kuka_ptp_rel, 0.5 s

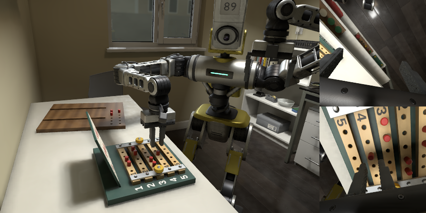R joints 87 31 -84 93 -93 94 12, 469 -114 80, 0 0 -100, 76 -65 0, 22. L joints 149 48 -109 111 -45 101 -119, 317 192 321, 0 0 -100, 0 100 0, 110. Torso joints 288. Base. Camera 1116 202 486, -84 -41 -35, -45 89 4

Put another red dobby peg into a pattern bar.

R: PTP_REL {A1 2.26, A2 19.37, A3 4.14, A4 16.80, A5 5.28, A6 4.78, A7 0.90}
L: PTP_REL {A1 -0.01, A2 0.08, A3 -0.01, A4 0.02, A5 -0.03, A6 0.02, A7 -0.04}
